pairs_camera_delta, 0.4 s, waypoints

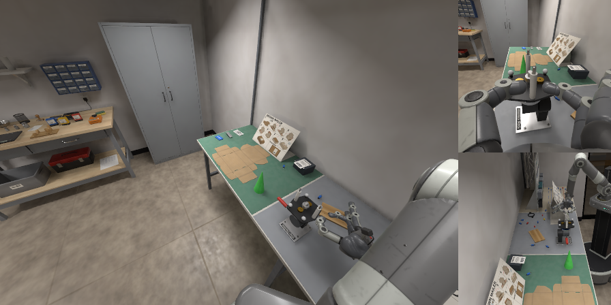R 417 272 661, -32 -47 82, 95 -20 25, 26, tips 0 -26 158, 30 123 159, 0 23 160, -30 125 157. Base. Camera 903, 0 -79 -62

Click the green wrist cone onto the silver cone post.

position x=+1 y=+0 z=-1 rotation rx=+0.1 ry=-0.3 rz=-0.1 grip=+1 thumb thumb_x=+0 thumb_y=+0 thumb_z=+0 index index_x=+0 index_y=+2 index_z=-2 middle middle_x=+0 middle_y=+0 middle_z=+0 ring ring_x=+0 ring_y=+0 ring_z=+0 | base forward=+0 left=+0 turn_left=+0.0
